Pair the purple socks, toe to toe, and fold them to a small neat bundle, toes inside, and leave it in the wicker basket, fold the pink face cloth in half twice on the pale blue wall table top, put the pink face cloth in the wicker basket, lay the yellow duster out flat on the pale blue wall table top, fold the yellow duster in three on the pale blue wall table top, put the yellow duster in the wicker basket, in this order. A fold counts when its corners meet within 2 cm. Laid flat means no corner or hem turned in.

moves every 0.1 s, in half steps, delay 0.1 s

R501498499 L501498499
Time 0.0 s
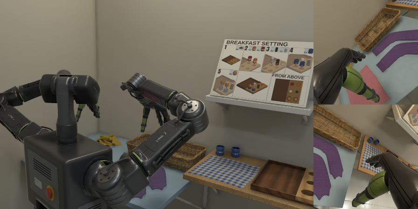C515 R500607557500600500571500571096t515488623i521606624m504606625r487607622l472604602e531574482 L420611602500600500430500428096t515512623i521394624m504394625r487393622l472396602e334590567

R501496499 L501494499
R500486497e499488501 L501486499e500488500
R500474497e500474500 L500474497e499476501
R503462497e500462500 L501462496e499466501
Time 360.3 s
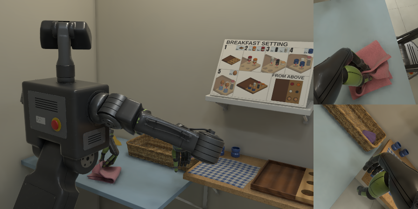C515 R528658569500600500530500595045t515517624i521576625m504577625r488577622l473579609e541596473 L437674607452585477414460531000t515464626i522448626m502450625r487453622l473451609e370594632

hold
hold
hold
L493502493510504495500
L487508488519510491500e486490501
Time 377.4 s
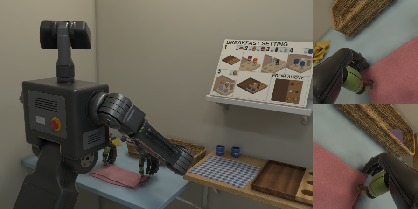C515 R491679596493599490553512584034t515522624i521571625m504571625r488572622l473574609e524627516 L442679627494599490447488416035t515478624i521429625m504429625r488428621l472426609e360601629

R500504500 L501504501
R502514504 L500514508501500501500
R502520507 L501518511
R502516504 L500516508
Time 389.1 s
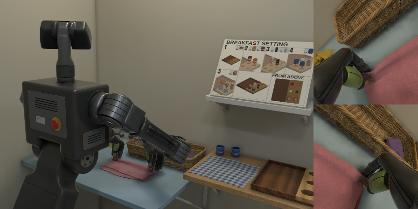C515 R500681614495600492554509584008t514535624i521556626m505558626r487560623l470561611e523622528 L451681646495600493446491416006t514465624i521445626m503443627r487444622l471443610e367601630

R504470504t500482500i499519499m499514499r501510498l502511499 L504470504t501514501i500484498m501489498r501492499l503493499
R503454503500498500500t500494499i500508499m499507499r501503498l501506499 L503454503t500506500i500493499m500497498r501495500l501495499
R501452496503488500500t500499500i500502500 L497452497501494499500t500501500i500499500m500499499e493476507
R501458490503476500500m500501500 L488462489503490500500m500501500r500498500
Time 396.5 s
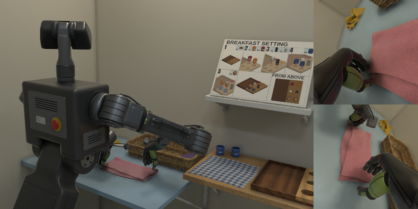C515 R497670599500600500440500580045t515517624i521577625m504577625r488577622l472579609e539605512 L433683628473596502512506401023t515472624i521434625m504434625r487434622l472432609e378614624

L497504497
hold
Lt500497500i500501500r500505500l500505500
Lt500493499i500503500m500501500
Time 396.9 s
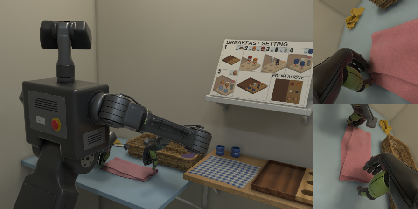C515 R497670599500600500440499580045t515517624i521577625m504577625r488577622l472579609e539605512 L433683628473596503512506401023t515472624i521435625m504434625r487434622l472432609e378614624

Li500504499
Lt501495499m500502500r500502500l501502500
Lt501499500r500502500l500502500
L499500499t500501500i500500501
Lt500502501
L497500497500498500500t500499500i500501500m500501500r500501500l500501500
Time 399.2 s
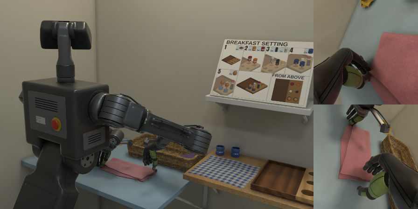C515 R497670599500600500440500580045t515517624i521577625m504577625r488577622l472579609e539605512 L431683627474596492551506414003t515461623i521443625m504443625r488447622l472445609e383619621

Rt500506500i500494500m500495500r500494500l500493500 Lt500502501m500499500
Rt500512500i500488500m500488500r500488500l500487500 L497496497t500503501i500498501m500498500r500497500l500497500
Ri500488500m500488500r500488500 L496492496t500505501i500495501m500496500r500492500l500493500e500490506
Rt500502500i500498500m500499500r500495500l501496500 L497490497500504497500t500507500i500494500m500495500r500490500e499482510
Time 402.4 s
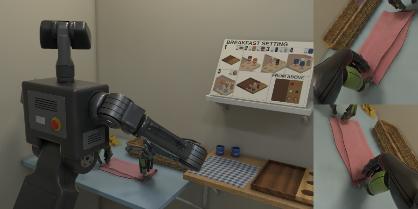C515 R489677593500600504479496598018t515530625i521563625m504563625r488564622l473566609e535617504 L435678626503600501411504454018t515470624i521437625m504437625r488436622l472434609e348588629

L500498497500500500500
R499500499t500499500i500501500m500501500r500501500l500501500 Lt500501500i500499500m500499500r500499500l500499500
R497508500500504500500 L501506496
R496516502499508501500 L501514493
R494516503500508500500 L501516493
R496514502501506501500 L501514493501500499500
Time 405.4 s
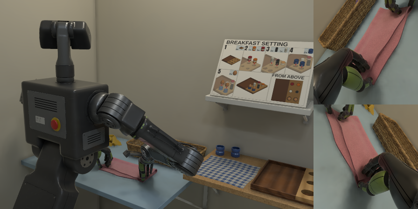C515 R488684594500600505484495599019t515529625i521564625m504564625r488565622l473567609e531622504 L436683625505600503411506455020t515471624i521435625m504436625r487435622l472433609e349593628

Ri500501500 Lt500496499i500502500m500501500r500506500l500506500
Ri500501501 L499502499t501492498i500505499m500503499
Lt500495498
Lt500498500i500502500
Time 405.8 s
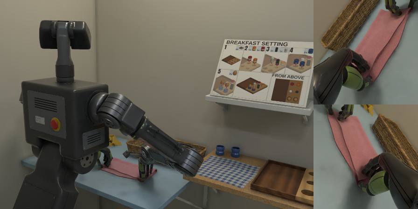C515 R488684594500600506484494599020t515529624i521564626m504564625r488565622l473567609e531622504 L436683625507600504411508455013t516466623i521438625m504437624r487441622l472439609e348594627

Rt500500499 Lt500502501m500500501r500501500l500501500
Lt500503501
Rm500501501 Lm500500501r500501500l500501500
Rt500499500i501502500 Lm500501500r500502500l500502500
hold
Lt500501500
R500502497503500500500i500499500r500496500l500497500 L497504497503500497500
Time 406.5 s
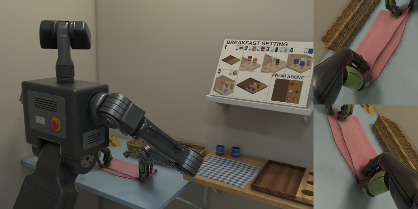C515 R488684594500600506484494599020t515529624i521564626m504564625r488565622l473567609e531622504 L436683625507600504411508455014t516468624i521439625m504438625r487443622l472441609e348594627

Rt500503500i499497499m500499500r500494500l500494500 L497504497504500496500
R500504497501500501500t501507499i499495499m500498500 L497504497501498496500t500501501
Rr500497500
Rr500498500l500498500 L497504497500500500500m500500501
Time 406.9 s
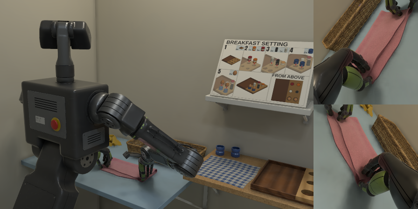C515 R488684594499600508484492598016t515532623i521562625m504563625r488560622l472562609e531622503 L436683625510599506411512455014t515468624i521439625m504439625r488444622l472442609e346595626

Rt499500500m500499500r500498500l500498500
Rt499498501
Rt499497501i500499500 Lt500501500r500501500
Rt500497501r500499500l500499500 Lm500501500
R501504496501500499500 L497504497501500499500
R501504496503500500500r500499500l500499500
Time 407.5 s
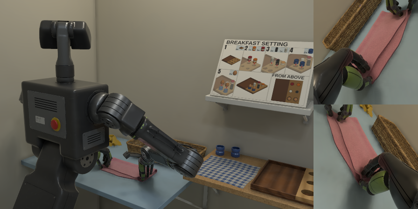C515 R488684594499600508484492598012t515534623i521560625m504561625r488557622l472559609e531622503 L436683625511599506411513456014t515468624i521439625m504439625r488444622l472442609e346596626

hold
Rt500497501
R501504496500502500500
hold
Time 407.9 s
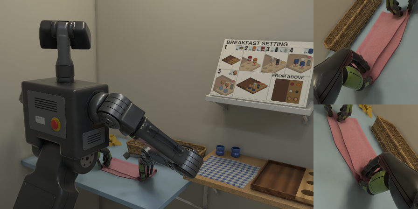C515 R488684594499599510484490598012t515534624i521560625m504561625r488556622l472558609e531623502 L436683625512599507411513456014t516468624i521439625m504439625r488444622l472442609e346596625

hold
Lm500500501r500499500
R500502500497500500500t500490502i501507502m500508502r499509501l499508502 L500500500t499508501i500492501m500493501r499491502l499492502
R500498503496500499500t500477502i501521502m500516502r499521502l499522502 L504498501497500503500t499521502i500479502m500481502r500478502l499478502
R502498504496500499500t500470501i500528501m500529501r500532500l499531499 L506498503496500504500t500529501i500471501m500476501r500468500l499470499
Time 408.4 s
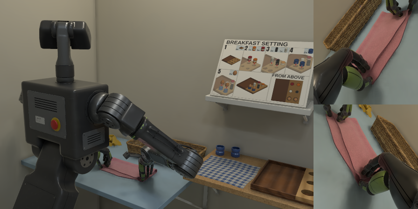C515 R488684595499600509485491598019t515530624i521564626m504565625r487561622l472563610e531623502 L436683625511599506411513456020t515471624i521435625m504436626r487439623l471437611e346596626

R500502506t500472499i500525498m500525499l501522498 L506500503496500504500t500527499i500475499m500474499l501479498
R499504504497500500500t500477498i499520497m500521498l501515497 L504502501t501523498i500484498m500479498l502488497
R501504501496500499500t499481497i500508499m500509499r500507499l501507498 L503502500499498504500t499518497i500495499m500488498r500493499l502494498
R501502501t498485497i500501500m500501500 L503500500t498514497i500501500m500498499l501495498
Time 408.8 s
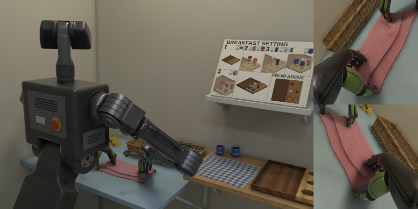C515 R487684596499600507485493599075t517504625i521595625m504594625r487589622l472592608e531622505 L438682626509600504411510455076t517497625i521406625m504406625r487411622l472410609e348594627

R500500503499500499500t498491498i500497501 L503500503499500501500t497510497i500502500m500503500
R497500506t499504501i500497500m500497500 L506500503499500501500t499495501i500502501m500501501r500503500l500502501
R497502506t500508502i500498500m500498500 L506502503t500485503i500504501m500501501
R499502504497500500500i500498500 L506500503t500481502i500505500m500502500r500504500
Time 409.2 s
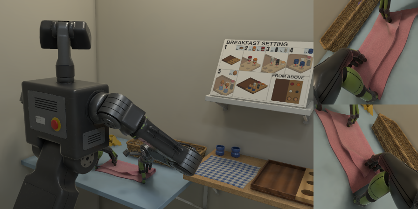C515 R487684598499600505485495599080t515497624i521592625m504593625r487592622l472594607e530623507 L439683627507600503411507455079t515502624i521409626m504406625r487410622l472408608e351594628

R499502504m500499500 L506500503500500503500t501484501i500505500
R499502504t500502500m500499501 L506504503i500504500m500502500r500502500l500501500
R499502504 L506502503t500495500i500505500m500504500r500505500l500505500
R497502506i500501500r500501500 L504502501t500498500m500504500r500506500l500506500
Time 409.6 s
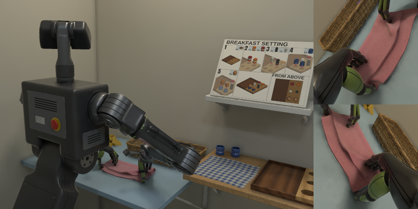C515 R487684599499600505485495599075t515501624i521591625m504591625r487592622l472594607e530623508 L440683627505600503411506455061t515488625i521414626m504410625r487412622l473411609e352593629

R499504507497500500500 L507502501499500501500m500503500r500505500l500505500
R500504506m500501500 L506502503i500502500m500503501r500504500l500504500
R499504504 L506502503r500503500
R499504504i500502500m500502500r501502500 L504502501i500501500m500501500r500503500l500502500
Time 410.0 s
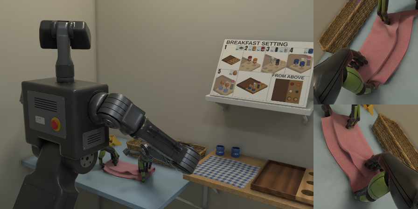C515 R487684600499600504485496599075t515501624i521591625m504591625r487592622l472594607e530623510 L441683628505600502411505455056t515487625i521418626m504415625r487419622l473418609e354593629

R499502504 L504502501i500501500m500501500r500503500l500502500
R499504504496500499500 L504502501499500501500l500502500
Rr500501499 L504502501r500502500l500502500
L503502500
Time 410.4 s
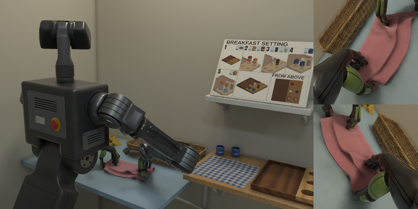C515 R487684602500600504485496599076t515501624i521592625m504592625r488593622l472594607e529623512 L443683628504600502411505455054t515487625i521419626m504417625r487422622l473420609e356593630

R500504497 L501502499m499500500l500501500
Rm500501501 Li501500500r500501500
Rr499500500 Ll500501500
R500502497t500507500i500495500m500494501r499493501l501495502 L500500497t500496500i500502500m500501501
R500490497t500513500i500489500m500488500r500487501l501489502 L500490497t501485498i500507499m500504500
R500478494t500512500i500488500r500487500l500489501 L498478496500502500500t502473494i499514498m501507499r500501500l500501500
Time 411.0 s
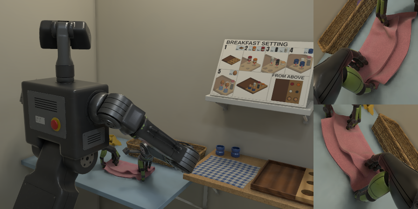C515 R487684602500600503484497599070t515505624i521590625m504590626r487590622l472591608e529623512 L443683628504600502411505455051t515485625i521420625m504418625r487423622l472422609e356593630

R498474487497498500500t500511500i500488500m500488500r500488500l500489500 L491474489499510501500t503465489i499520496m501512498r500504500l500503500
R496476480497496500500t500510500i500488500m500488500r500488500l500490500 L485478481500518503500t502472490i500518496m500512498r500506500l500506500
R493482475497494500500t500509500i500488500m500488500r500489500l500489500 L479484475499524504500i500513497m500511498r500508500l500508500
R494486471496494499500t500509500i500494500m500494500r500495500l500496500 L476490473497526503500t501489497i500511498m500508499r500508500l500508500
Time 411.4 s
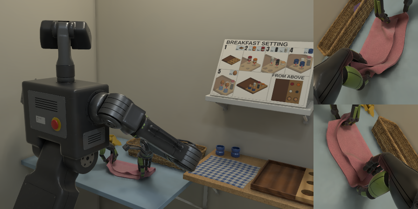C515 R486679599500600501483499598040t515519624i521574626m504573626r487573622l473576609e531621511 L440679626503600501407503464007t518455618i521436623m504431623r487428622l472426609e353589630

R495488473496494499500t500503500i500496500m500496500r500497500l500496500 L481492477497524503500t500493498i500510498r500507500l500507500
R495492482t500503500i500498500r500498500 L484494482499518504500t499497500i500509499m500502501r500506500l500506500
R498496490t501505499i500495499m500497499r500493500l500492500 L492496490499510501500t498501501i500507499r500505500l500505500
R500498494500498500500t501517495i500490497m500495498r500499500l500499500 Lt498504502i500505499m500500501
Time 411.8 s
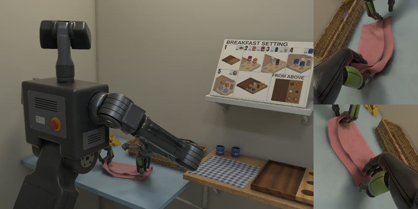C515 R485678594500600499479501598028t515525624i521568626m504568626r487568622l473570610e533619509 L436677622500600500402500479005t518456620i521437625m504436624r487437622l472435609e352583631

R500498497t500501500i500501500m499500500 Lt498505502i500504499r500503500l500503500
R500498500500500500500t499496501i500504501m500501501 L500498497t498505502i500503500
Lt499505502i500501500
Rt500496501
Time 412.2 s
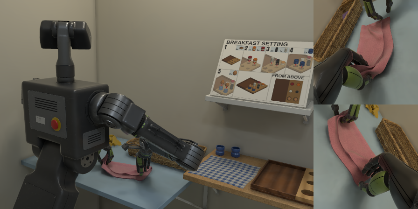C515 R485678594500600499479501598023t515529624i521567625m504567625r487567622l473569609e533619508 L436677622500600499402500479010t516463622i521439625m504436624r487440622l472439609e352583631

Lt499503501m500500501r500501500l500501500
R500498497
Lt499502500
hold
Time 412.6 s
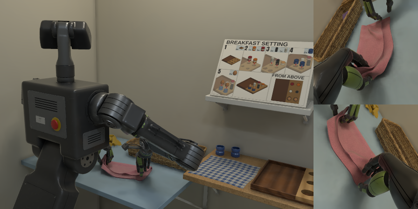C515 R485678594500600499479501598026t515526624i521568625m504567626r487568622l473570609e533619508 L436677622500600499402500479014t515467624i521439625m504436625r487441622l472440609e352583631

Lt500501500i500499500
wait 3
L499508501503494497500
L499516504503488494500t500504501i500496501m500496500r500496500l500496501
L494516503503488494500t500514501i500487501m500488500r500486501l499486502
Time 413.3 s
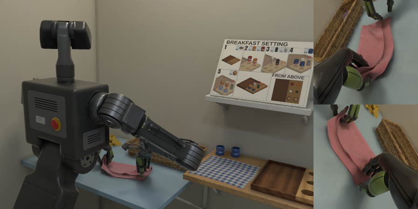C515 R485678594500600499479501598026t515526624i521568625m504567626r487568622l473570609e533619508 L436678622501600500403501477016t515467624i521438625m504436625r487441622l472440609e351584630

L494512503504492496500t500521501i500480501m500485501r500482500l499480501
L497506503503496497500t500519500i500483500m500484500r500480499l501481499
L499498501r500487499l501487498
Lr500492499l501493499
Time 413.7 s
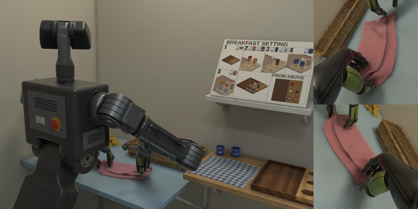C515 R485678594500600499479501598026t515526624i521568625m504567626r487568622l473570609e533619508 L435681623505600502404505471051t515486625i521419626m504421626r487423622l471420610e348590628

L498494496499500501500r500497500
L496482496497500503500
L494470497499500504500
L493468496499500507500
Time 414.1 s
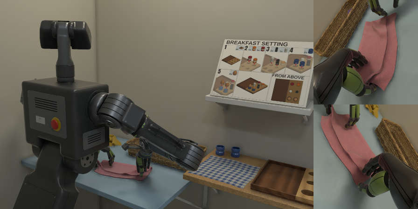C515 R485678594500600499479501598026t515526624i521568625m504567626r487568622l473570609e533619508 L435679623504600501404504471060t515491624i521416626m504416625r487415622l472413609e348588628

L496470496
L498482496
L500494497499500501500
L500498497
